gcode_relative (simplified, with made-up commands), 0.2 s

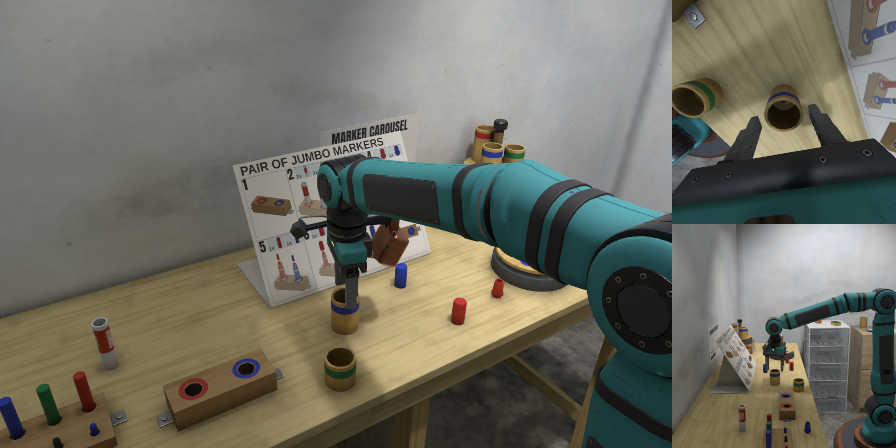R 629 -41 888, 0 0 -100, 94 -34 0, 67. Camera -35 424 1483, 73 -48 -49, -55 -83 0

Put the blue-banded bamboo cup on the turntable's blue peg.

G91 G1 X-0.5 Y-0.3 Z-10.6
